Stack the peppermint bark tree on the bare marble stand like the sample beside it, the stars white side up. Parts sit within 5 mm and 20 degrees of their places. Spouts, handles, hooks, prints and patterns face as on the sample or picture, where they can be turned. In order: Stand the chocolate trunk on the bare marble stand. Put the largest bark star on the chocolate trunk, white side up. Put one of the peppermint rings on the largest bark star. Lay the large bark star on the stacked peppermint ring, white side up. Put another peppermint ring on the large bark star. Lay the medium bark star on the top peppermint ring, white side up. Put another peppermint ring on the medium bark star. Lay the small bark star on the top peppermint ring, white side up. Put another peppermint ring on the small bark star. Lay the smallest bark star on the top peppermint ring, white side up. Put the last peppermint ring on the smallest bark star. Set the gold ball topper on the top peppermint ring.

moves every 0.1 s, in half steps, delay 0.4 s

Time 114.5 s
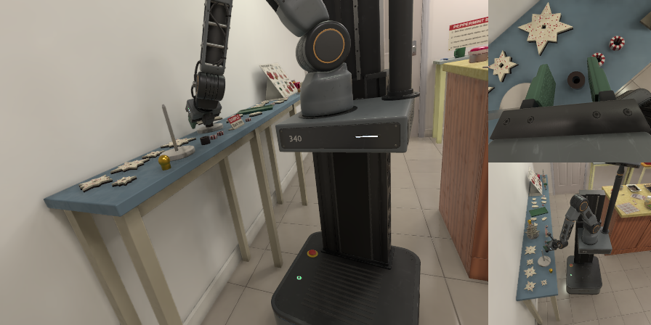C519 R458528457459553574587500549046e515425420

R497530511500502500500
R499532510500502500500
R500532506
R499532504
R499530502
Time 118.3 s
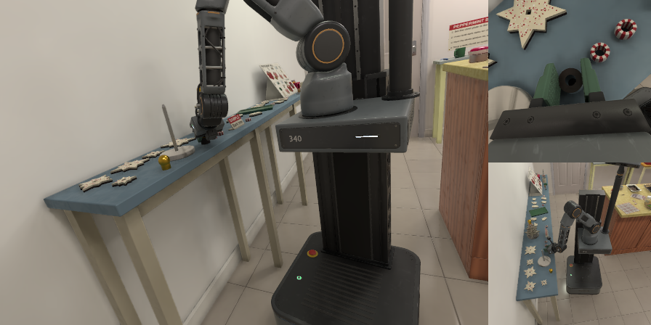C519 R457541459460554574588500547031e503433422

R477402479500476500500
R471404470500472500500
R466412460500468500500
R461418451500466500500
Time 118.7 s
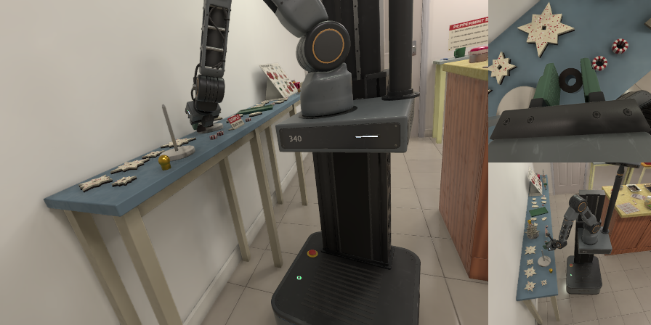C519 R456527458456553573586500552031e513426422

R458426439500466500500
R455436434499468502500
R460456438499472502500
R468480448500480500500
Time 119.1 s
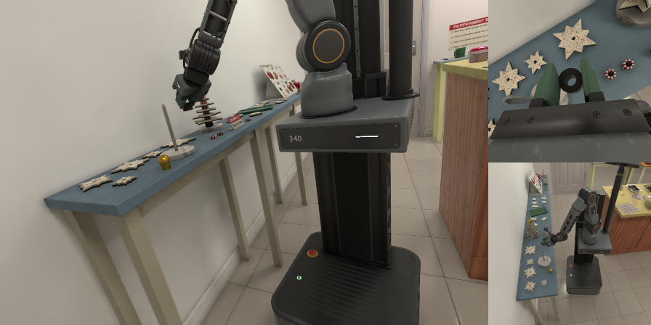C519 R450508451442554561573500569031e532417421

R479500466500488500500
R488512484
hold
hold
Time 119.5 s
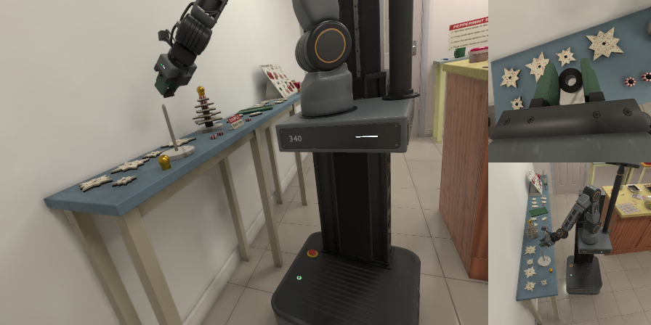C519 R441496438430553547556500583030e541415421

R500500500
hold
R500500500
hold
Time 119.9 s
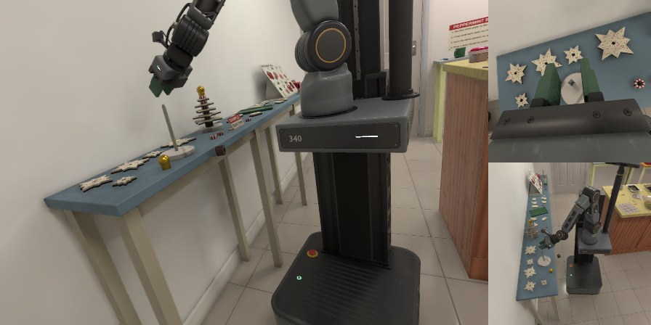C519 R439498435428554545553500585029e539416420

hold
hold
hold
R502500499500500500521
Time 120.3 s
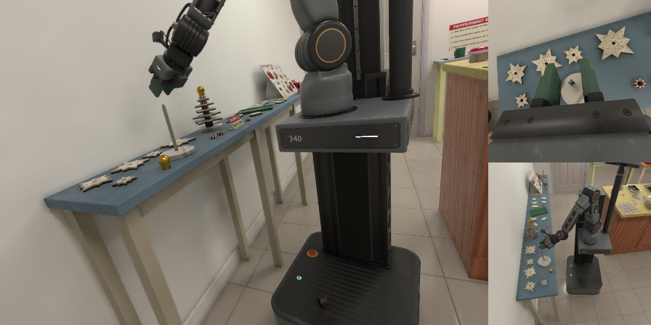C519 R439498435428553545553500585029e538416420

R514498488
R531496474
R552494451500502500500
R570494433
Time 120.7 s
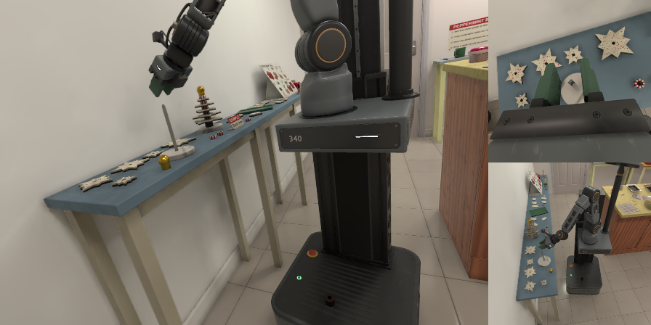C519 R439498435428553545553500585029e539416420

R578500421500504500500
R577506419500506500500
R574512416501508498500
R574518416499508498500
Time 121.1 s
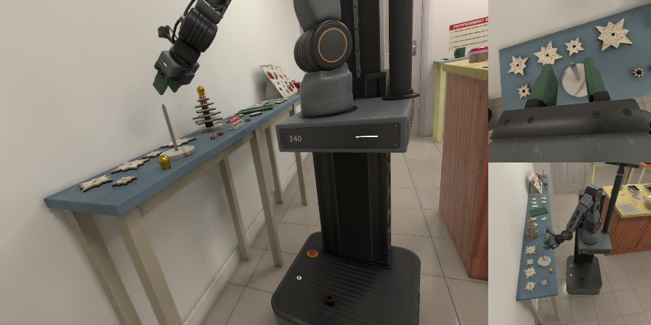C519 R445497429429553545554500584038e544415420

R572528415499510498500
R569536416500512500500
R562546419500514500500
R561554422501514498500
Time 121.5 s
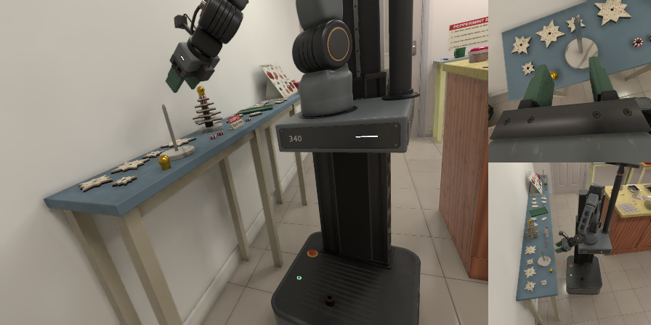C519 R463498410431553549557500582050e551414419

R558562426499516498500
R555572429498516499500
R549580435500516500500
R546586443501518498500
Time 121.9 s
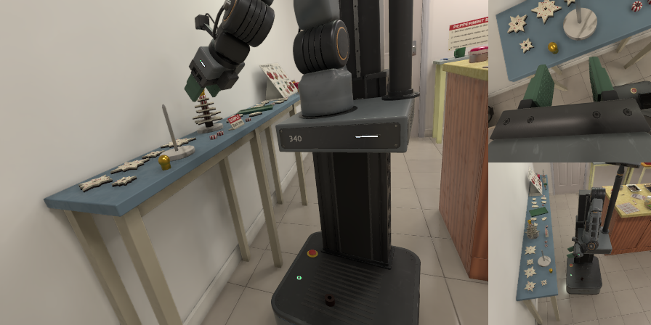C519 R475504395434553554563500577050e546415412

R542592450499518498500
R541598456498518499500
R538604463500518500500
R536606471501518498500
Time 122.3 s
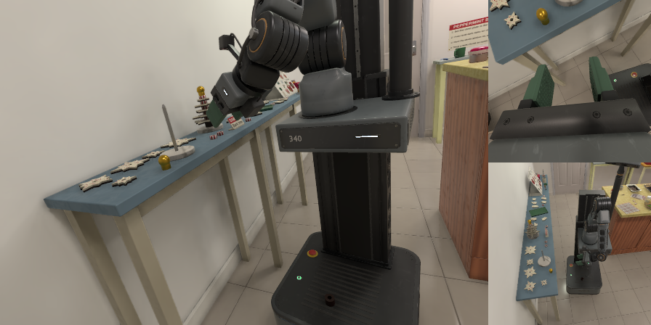C519 R488520379442552562573500569050e539422392

R532606478499518498500
R529608486498518499500
R529608494498518499500
R529610500498518499500
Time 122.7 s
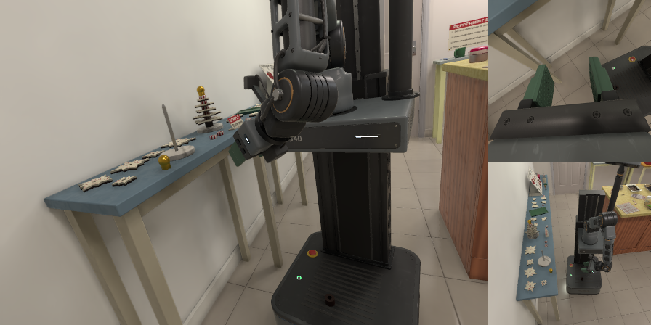C519 R496541370450552569581500558050e535436372

R529608507498516499500
R529608513500516500500
R529604521501516498500
R529604530499516498500
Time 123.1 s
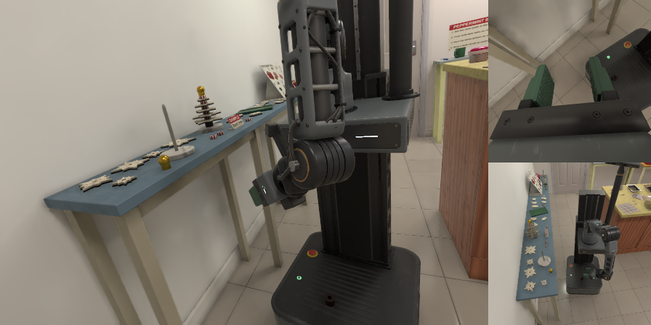C519 R502563368460552575588500547050e532454357

R532600539498516499500
R536594546498514499500
R540588554498514499500
R544580563498514499500
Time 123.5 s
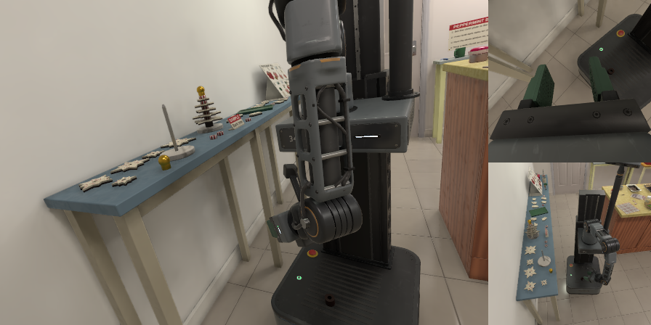C519 R509586371470552580593499536050e530475349

R547568573498512499500
R551558580500510500500
R556544586500508500500
R559532589500506500500
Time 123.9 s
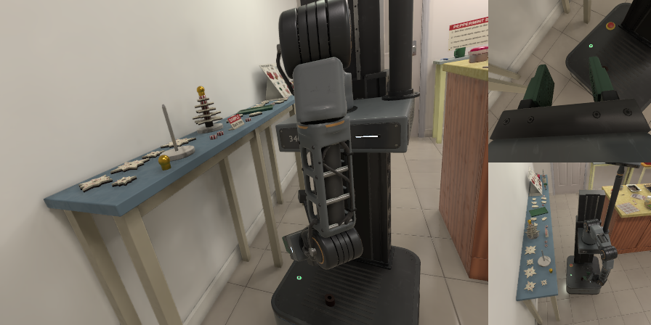C519 R517606382478553582597500525050e530493347

R558518591498504499500
R554506583
R542500563501502498500
R526498537501502498500
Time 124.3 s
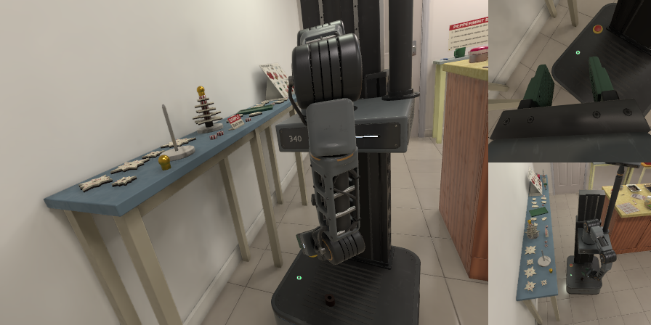C519 R526616397483552584598500519050e533506348

R510498516
hold
hold
hold
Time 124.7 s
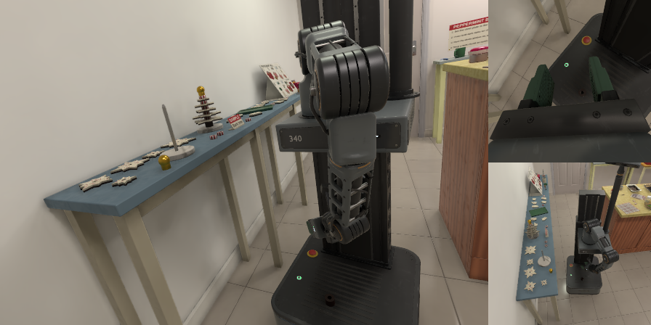C519 R538618415485552584598500517050e541511347

hold
hold
R500506500
R500514500e502514501
R500522500e502524499
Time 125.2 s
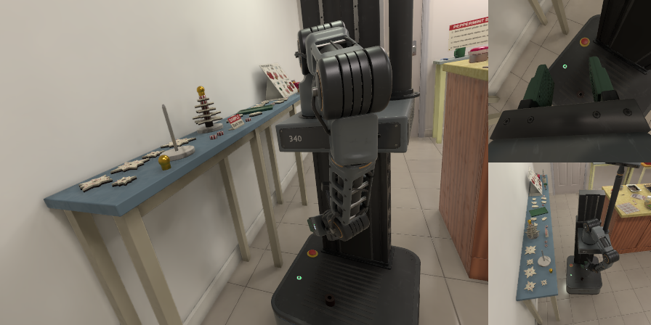C519 R539618416486553584599499517050e541512347

R500532500e502532499
R500540500e502540501
R500548500e501548502
R500548500e501548502
R500538500e500540500
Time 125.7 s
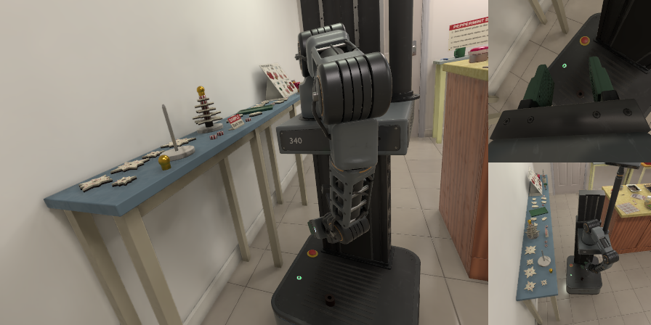C519 R539620415486553584599499517050e541514347

R500540500e500540500
R500542500e500542500
R500544500e500544500
R500544500e500544500
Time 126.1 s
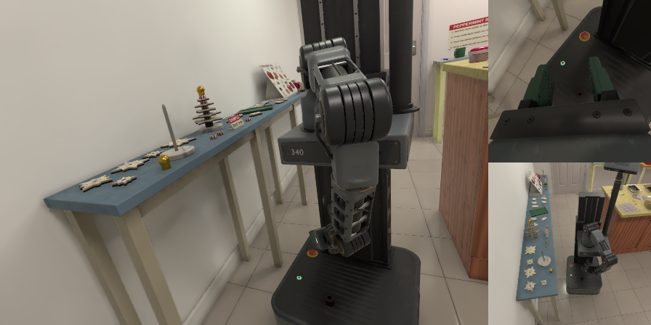C519 R539631416486553584599499517050e542524347

R500540500e500540500
R500538500e500538500
R500538500e500538500
R500538500e500538500
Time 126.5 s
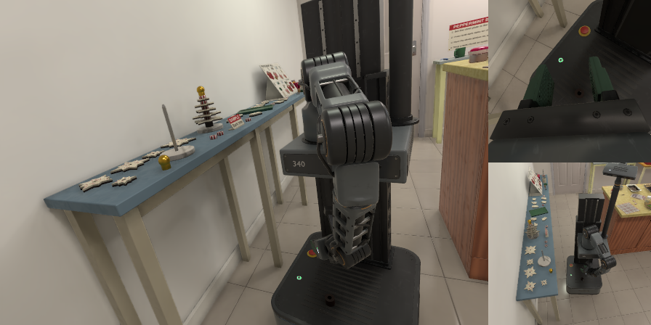C519 R539639416486553584599499517050e542533347

R500538500e500538500
R500538500e500538500
R500538500e500538500
R500538500e500538500
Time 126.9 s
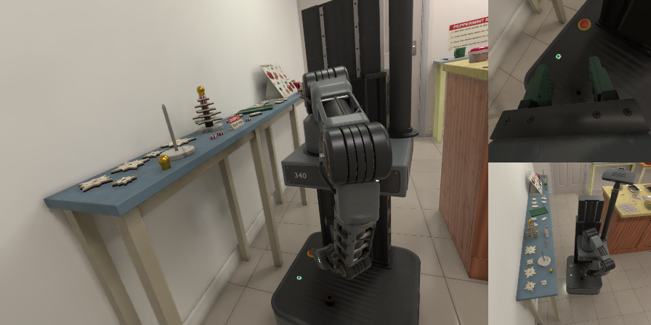C519 R539647416486553584599499517050e542541347

R500538500e500538500
R500536500e501536498
R500540500e501540498
R500544500e500544500
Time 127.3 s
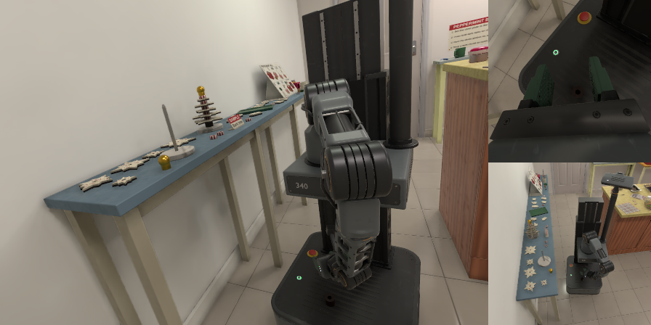C519 R539656416486553584599499517050e542549347

R500542500e500542500
R500542500e500542500
R500540500e500542500
R500540500e500540500
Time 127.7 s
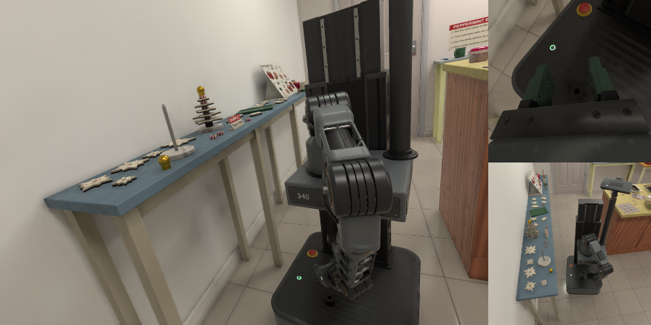C519 R539664416486553584599499517050e542558347

R500538500e500538500
R500532500e501534498
R500524500e499526498
R500514500
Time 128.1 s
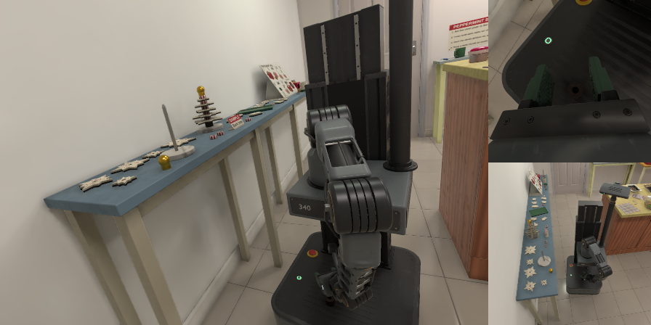C519 R539673416486553584599499517050e542567347

hold
hold
R499512496
R498524493
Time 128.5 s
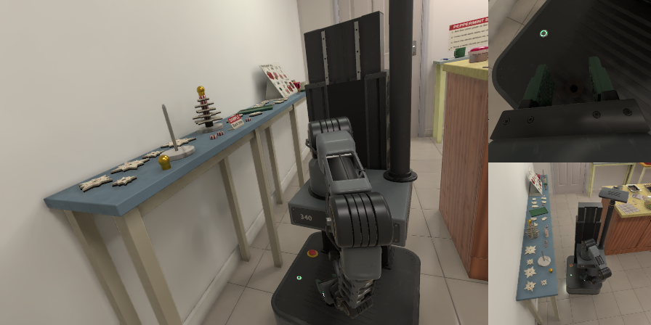C519 R539680415486553584599499517050e542574347

R498532493
R500534494
R501534496
R501532498
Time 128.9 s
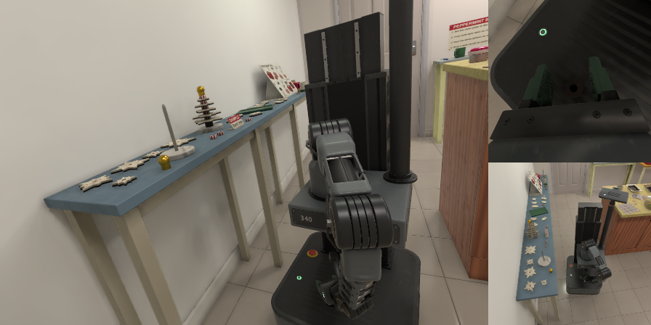C519 R539681415486553584599499517050e542575347

R500524500
R500516500
hold
hold
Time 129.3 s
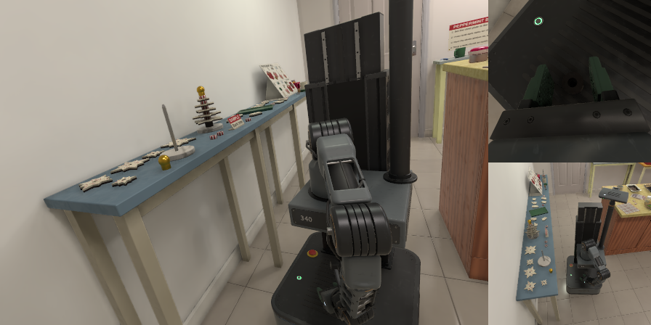C519 R539688414486553584599499517050e542581349

hold
R500502500500500500480
hold
hold
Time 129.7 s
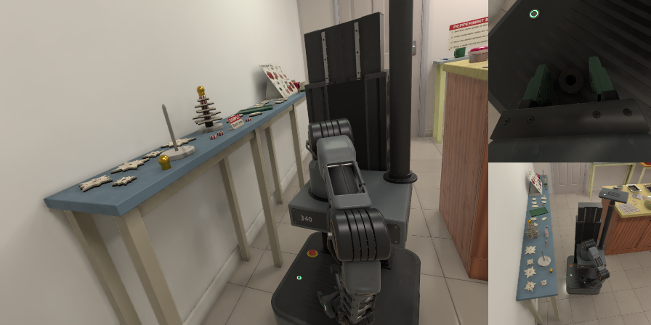C519 R539692414486553584599499517050e542584350

hold
hold
hold
hold
hold
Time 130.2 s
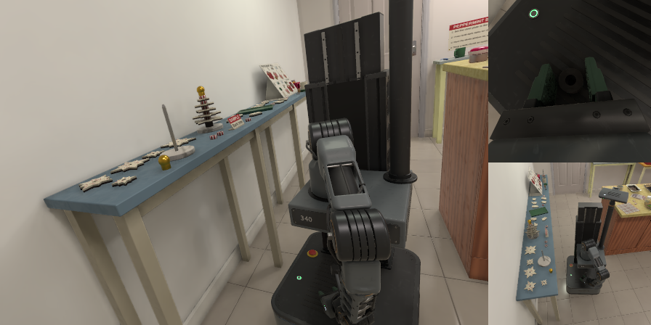C519 R539692414486553584599499517037e542584350

R500500500499500502504
hold
R500498500500500500500
hold
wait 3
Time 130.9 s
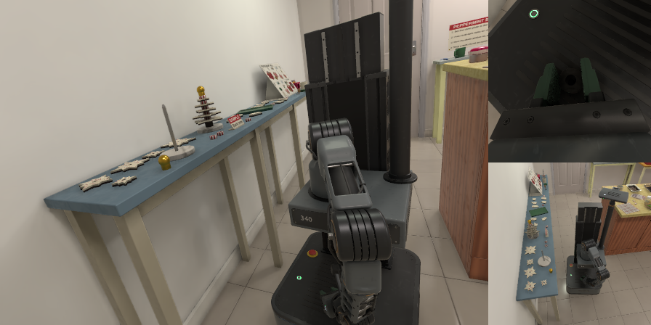C519 R539692414485553584599500517031e543584350

hold
R500500500500500500494
hold
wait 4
R500498500
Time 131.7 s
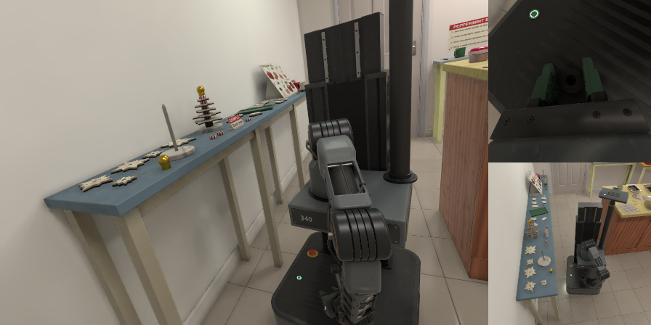C519 R539692414486553584599500517033e542584350

R500492500
R500482500e498482499
R500472500e499472502
R498464499e499462502
R500456500e500456500
R500448500e499448498
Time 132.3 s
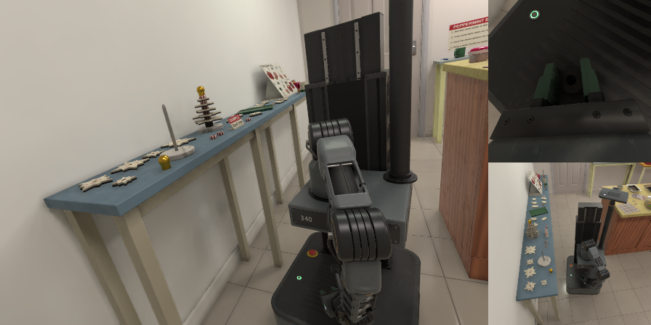C519 R539691414486553584599500517030e542583350

R500444500e499444496
R500450500e499450498
R500454500e500456500
R500458500e500458500
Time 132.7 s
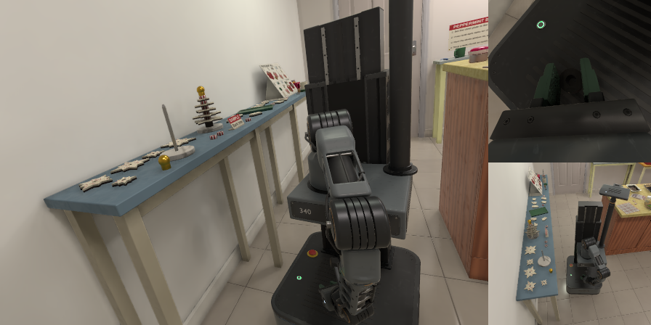C519 R539684414486553584599500517030e542576350

R500460500e500460500
R500462500e500462500
R500462500e500462500
R500462500e500462500
